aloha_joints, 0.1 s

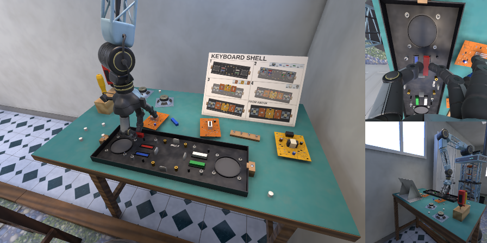R joints 5 72 6 126 18 -18 -32, 457 15 88, 1 0 -100, 98 20 1, 10, tips 0 -18 176, 30 112 167, 0 15 178, -30 112 167. Torso joints 910. Base. Camera 87 -413 523, 69 41 -60, 48 -88 -4
[0.083, 1.251, 0.107, 2.191, 0.322, -0.323, -0.560, 0.07, 0.000, -0.018, 0.176, 0.030, 0.112, 0.167, 0.000, 0.015, 0.178, -0.030, 0.112, 0.167, 0.910, 0.000, 0.000, 0.000]

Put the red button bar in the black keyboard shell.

[0.116, 1.299, 0.086, 2.124, 0.279, -0.301, -0.583, 0.00, 0.000, -0.015, 0.175, 0.030, 0.111, 0.167, 0.000, 0.011, 0.176, -0.030, 0.111, 0.167, 0.910, 0.000, 0.000, 0.000]
